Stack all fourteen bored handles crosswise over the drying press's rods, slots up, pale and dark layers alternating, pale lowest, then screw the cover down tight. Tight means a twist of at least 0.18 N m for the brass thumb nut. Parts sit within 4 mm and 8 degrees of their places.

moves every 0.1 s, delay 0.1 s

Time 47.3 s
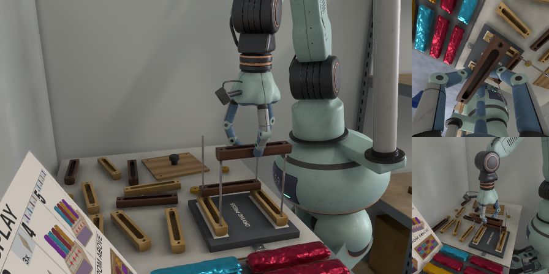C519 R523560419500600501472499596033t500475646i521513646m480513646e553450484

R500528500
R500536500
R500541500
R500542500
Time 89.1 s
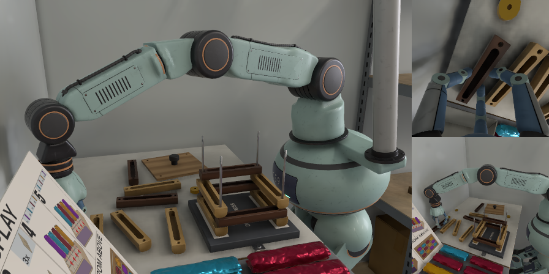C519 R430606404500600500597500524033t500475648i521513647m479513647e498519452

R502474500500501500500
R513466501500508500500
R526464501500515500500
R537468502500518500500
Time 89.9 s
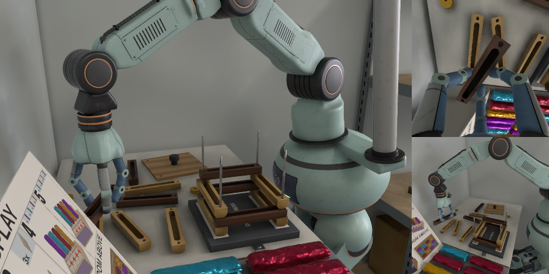C519 R452583406499600500599501487033t500475648i521513647m479513647e511487457

R545474503500520499500
R545474502501519499500
R545474502501519499500
R545475502500520499500
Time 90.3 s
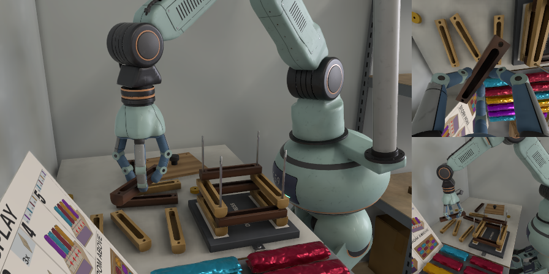C519 R472572407499600500591501459033t500475648i521513647m479513647e525471463

R545474502500520499500
R545474502501520499500
R545474502501520499500
R545475502500519499500
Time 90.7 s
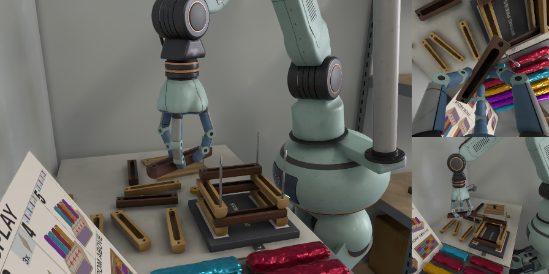C519 R492560409499600500575501433033t500475648i521513647m479513647e537460470

R545475502500519499500
R545476502500519499500
R545479502501519500500
R543492502501519500500
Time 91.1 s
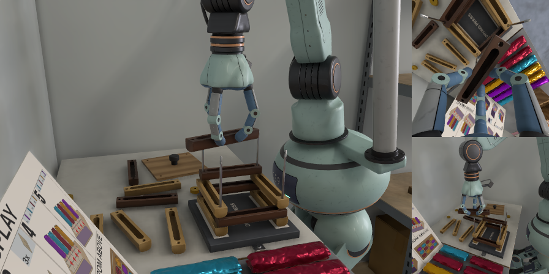C519 R509551410499600499555500417033t500475648i521513647m479513647e549453479

R538506501500518499500
R524516501500514499500
R510518500500510499500
R502512500
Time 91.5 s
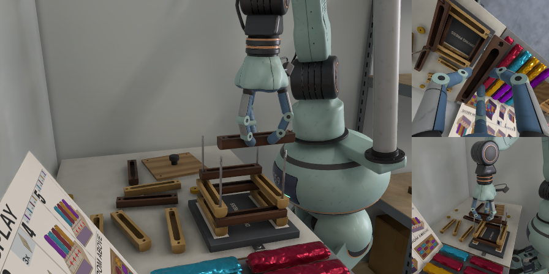C519 R525553412499600500531500405033t500475648i521513647m479513647e554450484

hold
hold
hold
R499501504501500500500
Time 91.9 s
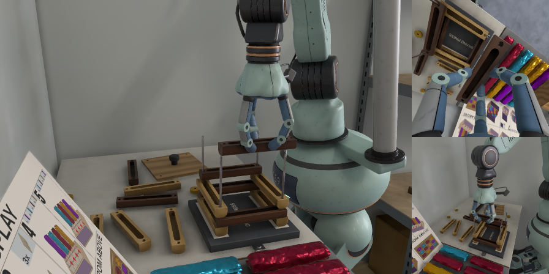C519 R526555412500600500528500404033t500475648i521513647m479513647e553451482

R498502509
R497502510501500501500
R498502508
R499503504501500500500
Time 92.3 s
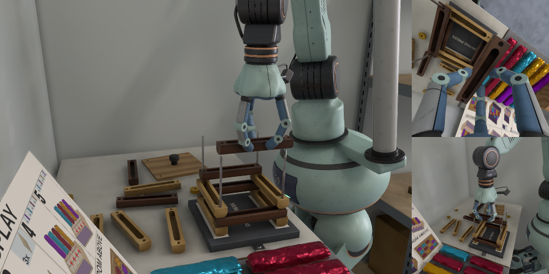C519 R524556415499600501528501404033t500475648i521513647m479513647e553450484

R500503501
R500504500
R500505500
R500507500
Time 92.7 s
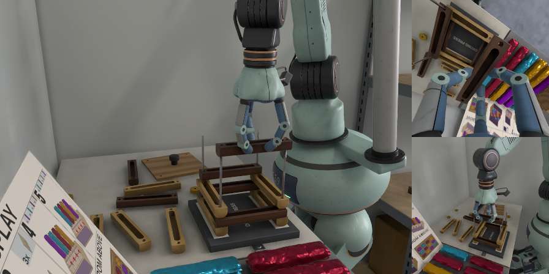C519 R524558416499600502528502404033t500475648i521513647m479513647e553450483

R500509500
R500516500
R500524500
R500535500
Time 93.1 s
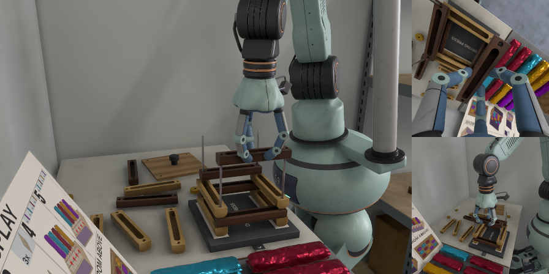C519 R524564416499600502528502404033t500475648i521513647m479513647e552451481

R500543501
R500540501
R500533500
R500522500
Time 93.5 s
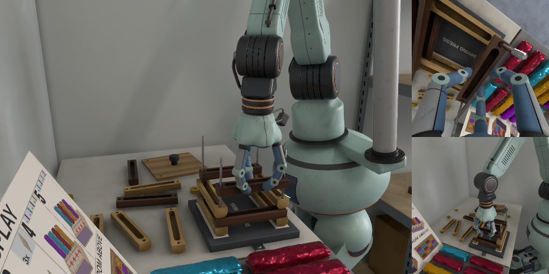C519 R524581416500600502528502404033t500475648i521513647m479513647e547455472

R500511500
R501504501
hold
R500500500t500503498i501499500m499499499
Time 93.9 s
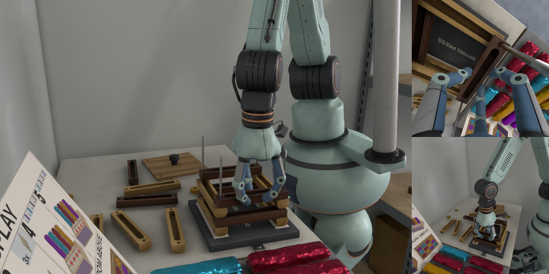C519 R524585416499600502528502404033t500475648i521513647m479513647e545458468

Rt500505498i501498500m498498499
Ri501498500
Rt500503500i500499500m500499500
Rt500499500i501500500m500500501
Rt500497500i502501500m498501501
R500498500t500495500i504502500m496502500
R500487500t500489499i511505499m489505499
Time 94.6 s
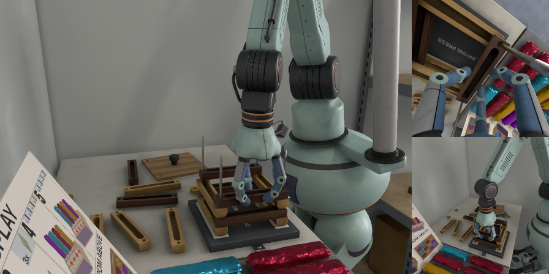C519 R524585416499600502528502404039t500472648i522515647m478515647e545458468

R500473500500499500500t500492499i510504500m491503499
R499459500500492500500t500496499i506502500m494502500
R495451500500485500500
R484452502500479499500
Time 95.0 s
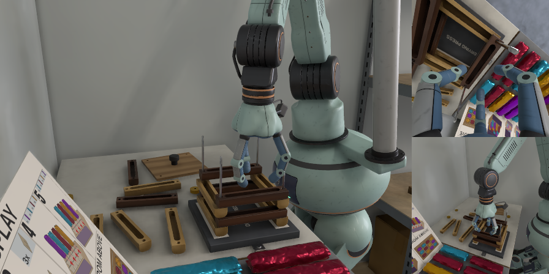C519 R524571416499600502536502407057t500463647i531519647m469518647e549454475

R472458504500473499500t500501500i499499500
R459472505500471499500
R451487506500471499500
R448502506500471499500
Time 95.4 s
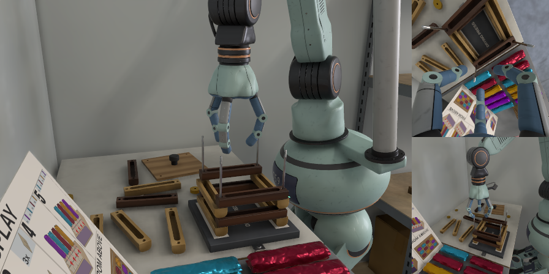C519 R513556417500600501565501424056t500464647i531518647m469518647e550451482

R450513507500471500500
R456527507500471500500
R465538505499470500500
R477547503499470501500
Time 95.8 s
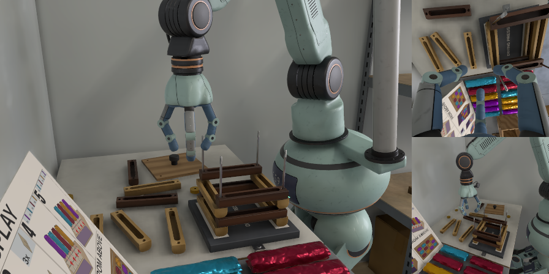C519 R490563420501600501593500464055t500464647i531518647m469518647e541456477

R489553502499471501500
R497554501499472501500
R500552500499473500500
R501539500500481500500
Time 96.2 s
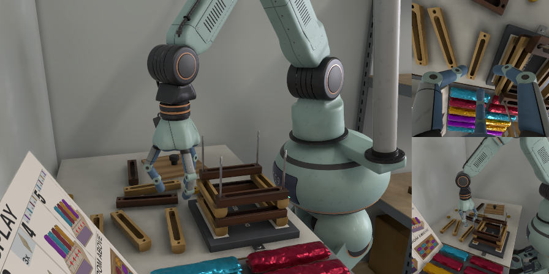C519 R485583421500600500600500502055t500464647i531518647m469518647e530464469

R501527501500490501500
R500514500
R500504500
hold
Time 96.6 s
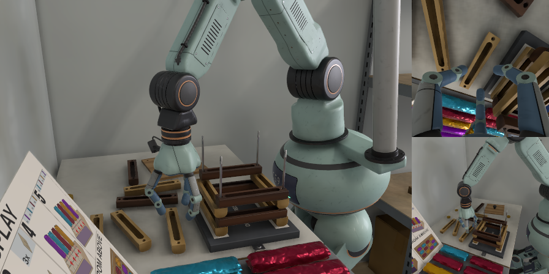C519 R485596420500600500598500521055t500464647i531518647m469518647e525470464

hold
R498506500
R497512500500499500500
R497514500
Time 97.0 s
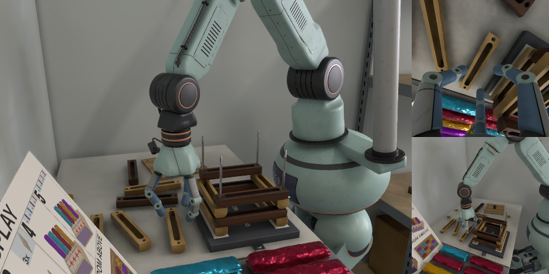C519 R485597421500600500598500521055t500464647i531518647m469518647e525470464

R499514500
R500515501
R500514500
R500510500
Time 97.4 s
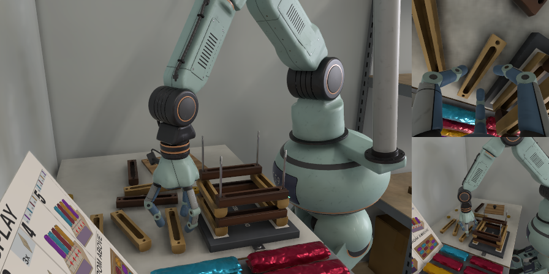C519 R484603421500600500598500521055t500464647i531518647m469518647e522474462

R500506500
R500502500
hold
hold
Rt500513500i491495500m510494500
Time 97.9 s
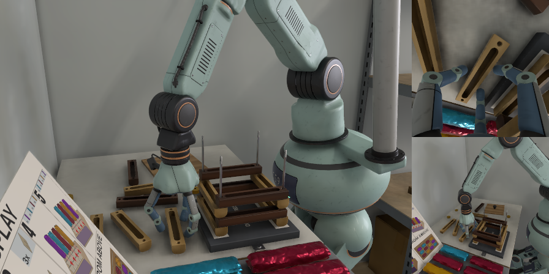C519 R484606421500600500598500521055t500464647i531518647m469518647e521476460

hold
hold
Rt500507499i495497499m505497499
Rt500509498i494495499m506495498
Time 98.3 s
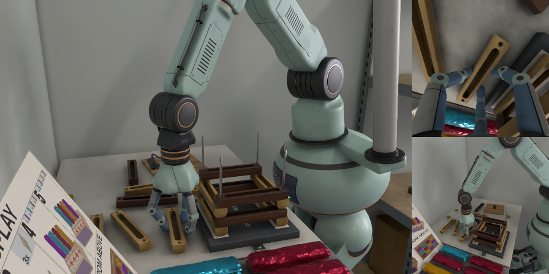C519 R484606421500600500598500521038t500474648i523515647m477515648e521476460

Rt500512496i492492498m507493497
Rt500513495i492490497m508491496
Rt500515494i492488497m507489496
Rt500516493i494487496m507487496
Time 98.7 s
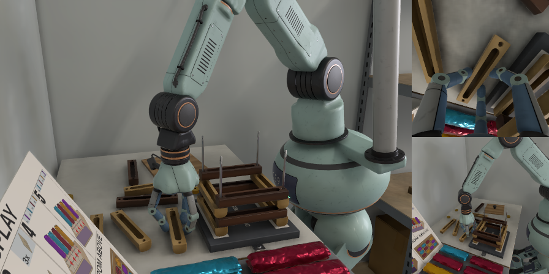C519 R484606421500600500598500521034t500475648i520514647m479514647e521476460

Rt500518491i495486495m506486495
hold
hold
R500487500
R500472500
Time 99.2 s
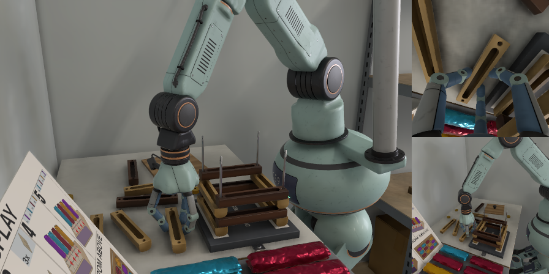C519 R484606421500600500598500521033t500474647i520512647m480513646e521476460

R500459500
R500451500
R501447500500499500500
R503447501
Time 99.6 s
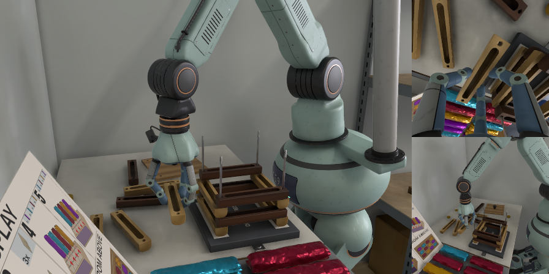C519 R484590421499600500598501521033t500474647i520512647m480513646e527467467

R508449503500498499500
R514451505500498499500
R524456509500498499500
R533463513501498500500
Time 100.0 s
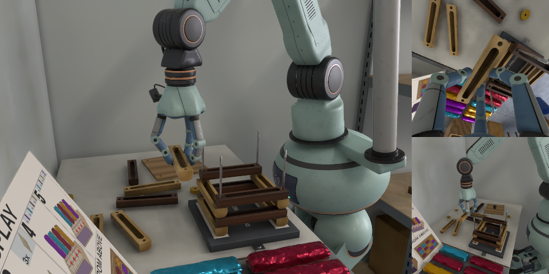C519 R489565423500600499597500524033t500474647i520512647m480513646e538458476

R539471515501498500500
R540479516500497499500
R529493512500498499500
R517505507
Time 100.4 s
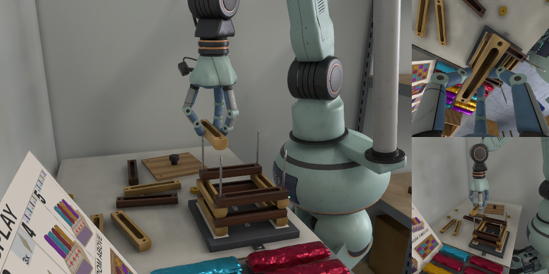C519 R503554429499600500596501527033t500474647i520512647m480513646e552450488

R507507502
hold
hold
R495502499
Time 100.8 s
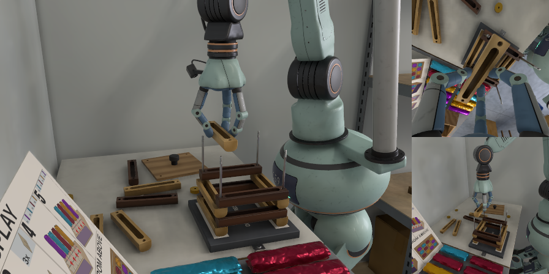C519 R508555430500600500596500528033t500474647i520512647m480513646e554449490

R491503497
R490503497
R492502498
R496502499
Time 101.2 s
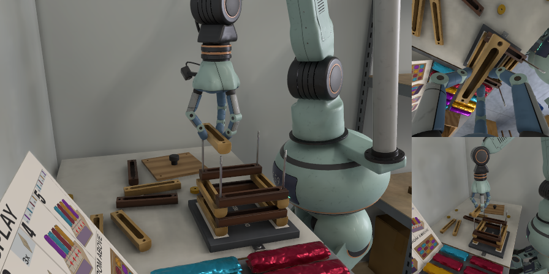C519 R505556430500600500596500528033t500474647i520512647m480513646e552450488

R499503500
R500504500
R500505500
R500507500
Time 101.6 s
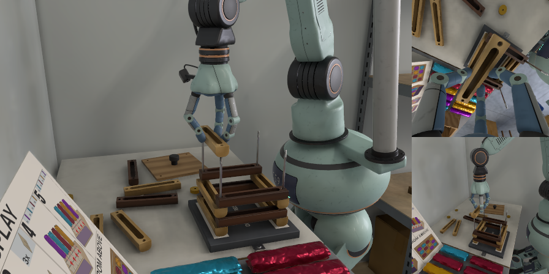C519 R504558429500600500596500528033t500474647i520512647m480513646e551450487

R500509500
R500513500
R500520500
R500528501
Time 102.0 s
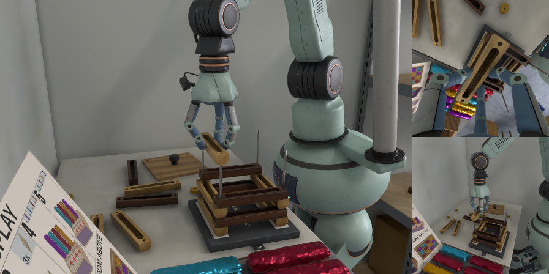C519 R504563429500600500596500528033t500474647i520512647m480513646e549451486

R500533500
R500531500
R500525500
R501517501
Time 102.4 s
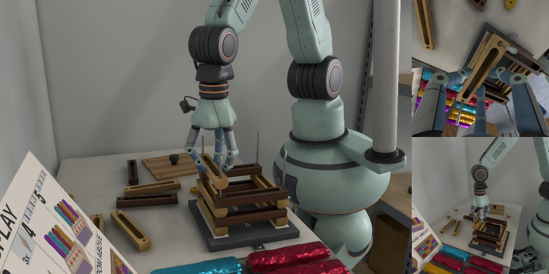C519 R504575429500600500596500528033t500474647i520512647m480513646e544454480

R501509500
R500504500
hold
Rt500504500i502500500m498499501
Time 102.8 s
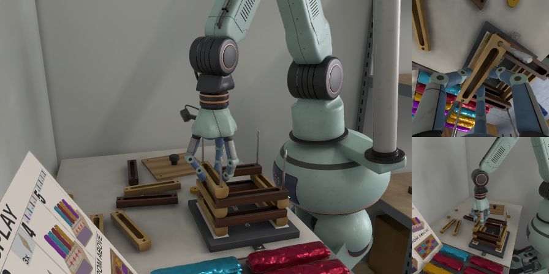C519 R504580429500600500596500528033t500474647i520512647m480513646e542456478

Rt500506499i503500500m497499501
Rt500506499
Rt500502499i500499500m500498500
Rt500499499m500499499
Rt500497499i501500500m498500499
R500498500t500495499i504501500m496501499
R500487500t500490500i511504500m490504500
R497475499t500492500i509504500
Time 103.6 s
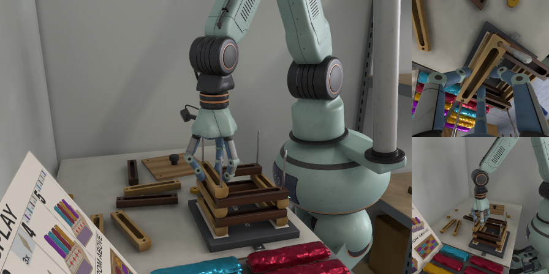C519 R504579429500600500596500528039t500471647i522515647m477515646e542455478

R485470496t500496500i506503500
R472474493m498501500
R460493490
R454512488
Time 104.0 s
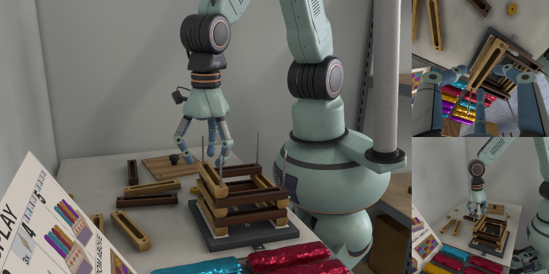C519 R498568428500600500596500528056t500464647i531518647m469518647e543454481

R452522487
R453524488
R454525489
R453525489
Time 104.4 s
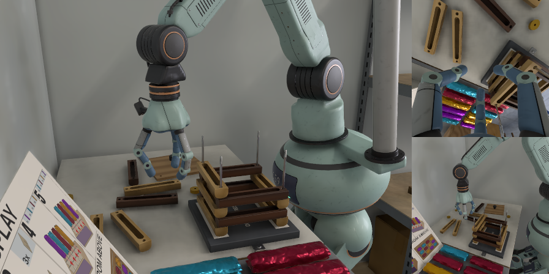C519 R478575422501600500596499528056t500464647i531518647m469518647e529464471

R452526488
R453525488
R455525488
R458524489
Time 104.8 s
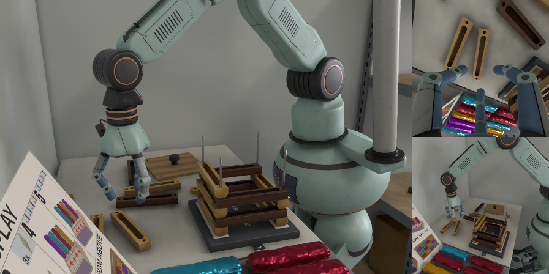C519 R457586417501600501596499528056t500464647i531518647m469518647e515479463

R470521492
R484517496
R495510498
R499503499
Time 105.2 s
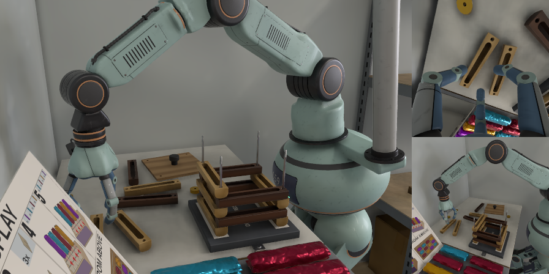C519 R444595413501600500596499528056t500464647i531518647m469518647e506493459

hold
R500500500
R500501500
R500508500
R500515500
